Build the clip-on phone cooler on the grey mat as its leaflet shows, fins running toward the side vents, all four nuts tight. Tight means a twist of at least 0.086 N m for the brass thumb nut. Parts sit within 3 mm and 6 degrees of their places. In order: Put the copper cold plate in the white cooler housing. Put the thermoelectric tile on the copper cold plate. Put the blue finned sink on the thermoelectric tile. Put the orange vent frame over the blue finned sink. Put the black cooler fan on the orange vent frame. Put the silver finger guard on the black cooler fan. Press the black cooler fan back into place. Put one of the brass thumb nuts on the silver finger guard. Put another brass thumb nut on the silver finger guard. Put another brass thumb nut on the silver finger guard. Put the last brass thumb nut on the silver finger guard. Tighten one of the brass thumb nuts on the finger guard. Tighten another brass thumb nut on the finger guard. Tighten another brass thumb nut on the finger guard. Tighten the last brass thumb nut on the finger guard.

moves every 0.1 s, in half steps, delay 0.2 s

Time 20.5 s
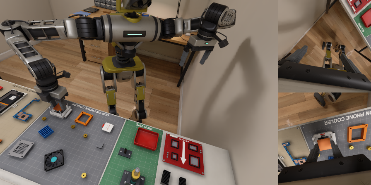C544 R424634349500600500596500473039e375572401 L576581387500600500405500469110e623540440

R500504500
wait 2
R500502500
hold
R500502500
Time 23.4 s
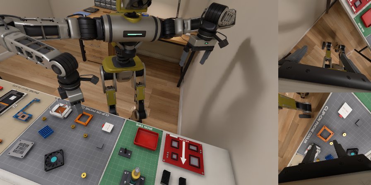C544 R452620340499600500548501413056e387558373 L576581387500600500405500469110e623540440

R585500473499566498500
R584502474499566498500
R575510477500564500500
R565522480500556500500
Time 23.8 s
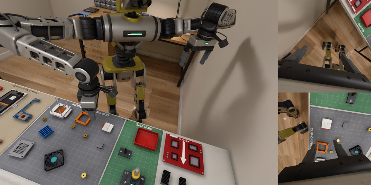C544 R471620334500600500501500400056e402551358 L576581387500600500405500469110e623540440

R542546487499534498500e544506475
R517564495
R503558497499502498500
R500540500
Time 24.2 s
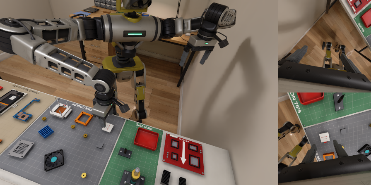C544 R482627331500600500469500405056e415551350 L576581387500600500405500469110e623540440

R500520500
hold
hold
hold
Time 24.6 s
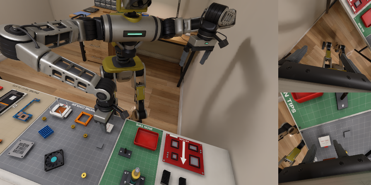C544 R483634330500600500468500405056e417555348 L576581387500600500405500469110e623540440

R499506498
R499514498
R500522500
R500524500
R500522500
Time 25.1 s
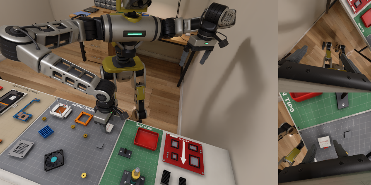C544 R482636330500600500469500405056e417555348 L576581387500600500405500469110e623540440

R500516500
R502508499
hold
hold
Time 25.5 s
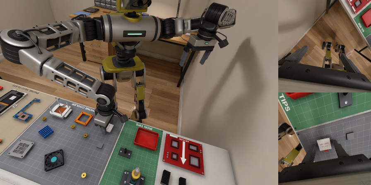C544 R482640330500600500469500405056e418558347 L576581387500600500405500469110e623540440

R500500500500500500474
hold
hold
hold
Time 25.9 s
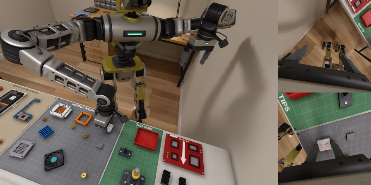C544 R482640330500600500469500405044e418558347 L576581387500600500405500469110e623540440

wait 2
R500488500
R498474501
R498450501
R498432501
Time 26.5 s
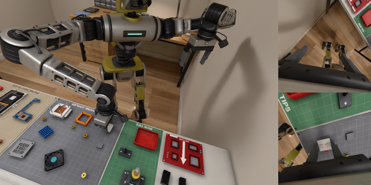C544 R482639330500600500468500405039e418557347 L576581387500600500405500469110e623540440

R491426502501504502500e485466513
R478432506501512502500e476470518
R457454514500532500500e456484528
R435478520500552500500e438496538
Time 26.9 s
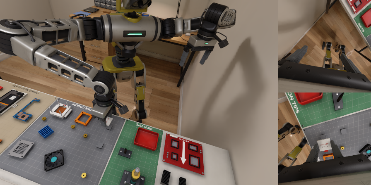C544 R482627330500600500468500405039e415552350 L576581387500600500405500469110e623540440

R422496523500560500500e427506548
R419500526500562500500
R417502527501562502500
R418500524501560502500
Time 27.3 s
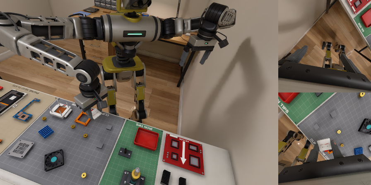C544 R467621335500600499434500424039e402550358 L576581387500600500405500469110e623540440

R418500524501560502500
R419500526500562500500
R417502527500562500500
R416502526500560500500
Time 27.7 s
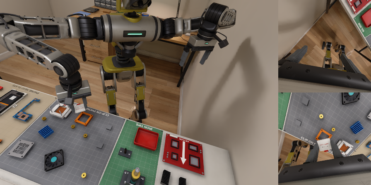C544 R452620340500600500410500456039e388556372 L576581387500600500405500469110e623540440

R418502524501560502500
R423504525501560502500
R438514520501548502500e483542565
R455524515501534502500
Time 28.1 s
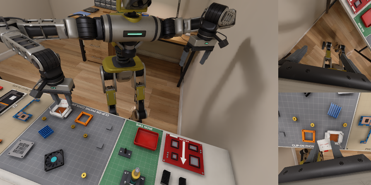C544 R434621345501600500400501500039e377566390 L576581387500600500405500469110e623540440

R476528505501518502500
R489526502
R497516500
hold
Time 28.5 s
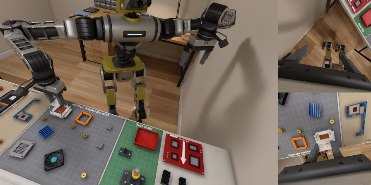C544 R424625349500600500404500527039e375573401 L576581387500600500405500469110e623540440

hold
hold
R500508500
R500520500
R500532500
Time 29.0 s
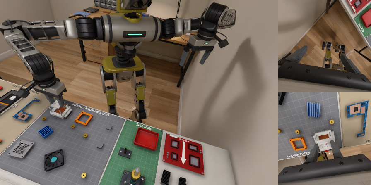C544 R424627349500600501404500527039e375573401 L576581387500600500405500469110e623540440

R502536499
R502532499497500500500
R500524500
R498514501
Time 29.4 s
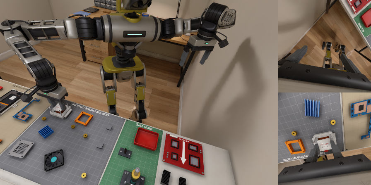C544 R424634349500600501404500527039e375572401 L576581387500600500405500469110e623540440

hold
R500500500
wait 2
R500502500
R500506500
hold
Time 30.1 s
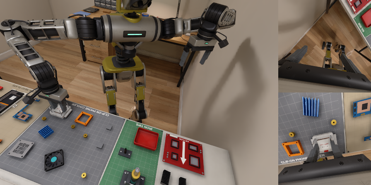C544 R424637349500600500404500527039e375572401 L576581387500600500405500469110e623540440

hold
hold
R500500500500500500510
hold
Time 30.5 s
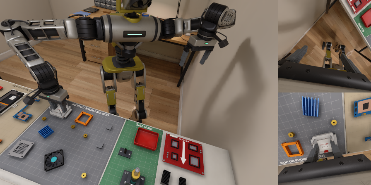C544 R424637349500600500404500527039e375572401 L576581387500600500405500469110e623540440

hold
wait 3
R500488500
R500474500
R500454500
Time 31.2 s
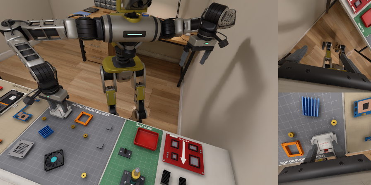C544 R424637349500600500404500527049e375572401 L576581387500600500405500469110e623540440

R500438497502498499507
R499438490502486499500
R497452479501472502500
R494474466501458502500
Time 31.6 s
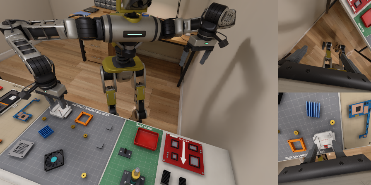C544 R423630349500600499404500527049e374572402 L576581387500600500405500469110e623540440

R493490458500446500500
R492498454500440500500
R493500453500440500500
R493500453500440500500
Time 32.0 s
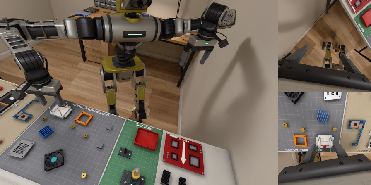C544 R423621343500600500400500503056e375569397 L576581387500600500405500469110e623540440

R492500454500438500500
R493500453499438498500
R493500453497440500500
R493506458498442501500
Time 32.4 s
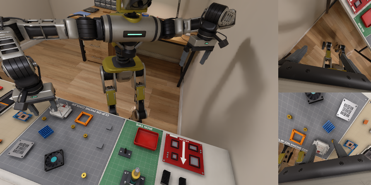C544 R421621333500600501409500460056e377566389 L576581387500600500405500469110e623540440

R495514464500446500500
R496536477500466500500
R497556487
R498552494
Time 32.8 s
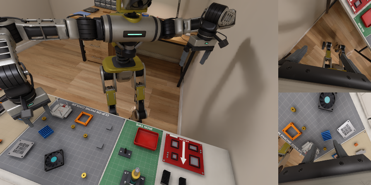C544 R419623323500600500438500422056e380564383 L576581387500600500405500469110e623540440

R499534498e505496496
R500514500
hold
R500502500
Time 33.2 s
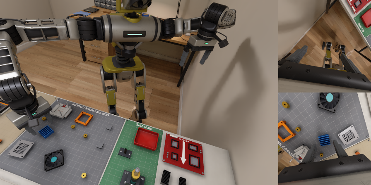C544 R419633321500600500442500418056e381564381 L576581387500600500405500469110e623540440

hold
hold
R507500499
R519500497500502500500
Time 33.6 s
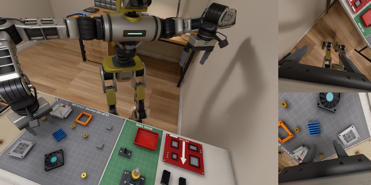C544 R419633321500600500442500418056e381563381 L576581387500600500405500469110e623540440

R534500494500508500500
R547500490500512500500
R546500492500510500500
R532500494500506500500e516488478
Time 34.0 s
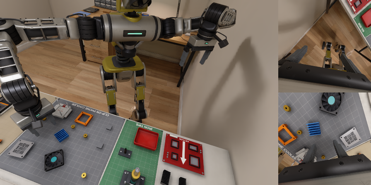C544 R423633321500600500440500420056e383563379 L576581387500600500405500469110e623540440

R514500498
hold
hold
R502500499
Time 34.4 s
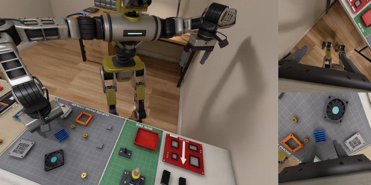C544 R430633319500600500436500423056e386561374 L576581387500600500405500469110e623540440

hold
R510500499500502500500
R521500497
R527500495500502500500
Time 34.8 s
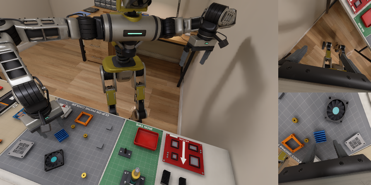C544 R430633319500600500436500423056e386561373 L576581387500600500405500469110e623540440

R527500495500504500500
R519500497
hold
hold
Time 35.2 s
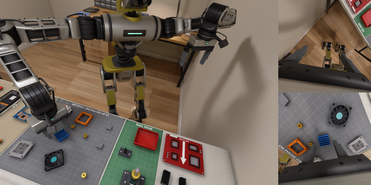C544 R436633318500600500434500425056e388560370 L576581387500600500405500469110e623540440

hold
R500508500
R500518500
R500526500
R500530500
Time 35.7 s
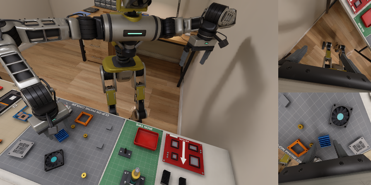C544 R436634318500600500434500425056e389560369 L576581387500600500405500469110e623540440

R500526500
R500520500
R500510500
hold
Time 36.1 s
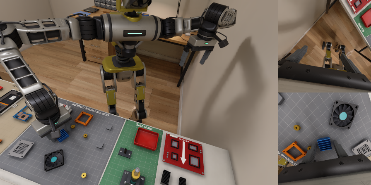C544 R436640318500600500434500425056e390561368 L576581387500600500405500469110e623540440

hold
R500500500500500500474
hold
hold
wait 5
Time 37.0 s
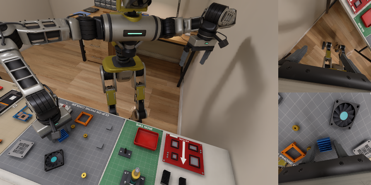C544 R436641318500600500434500425047e390562368 L576581387500600500405500469110e623540440

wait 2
R500488500
R500472500
R500448500
R498430501e492484512
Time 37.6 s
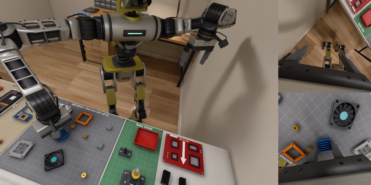C544 R436640318500600500434500425039e390562368 L576581387500600500405500469110e623540440

R497422508500502500500e489482518
R495426515500510500500e486488520
R487452530500532500500
R480480544500552500500
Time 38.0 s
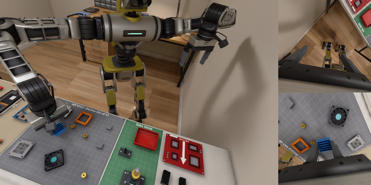C544 R436627319500600500434500425039e388559371 L576581387500600500405500469110e623540440

R478496554502562499500
R479498558502562499500
R478500559501562502500
R475500559501564502500
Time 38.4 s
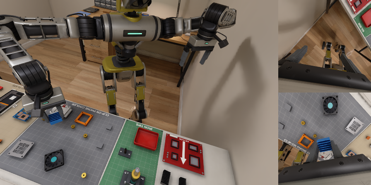C544 R432620327500600499413500451039e382561380 L576581387500600500405500469110e623540440

R475502559502564499500e479534561
R476504558500562500500e482538561
R482510550500554500500e488532550
R486516539502544499500e493522541
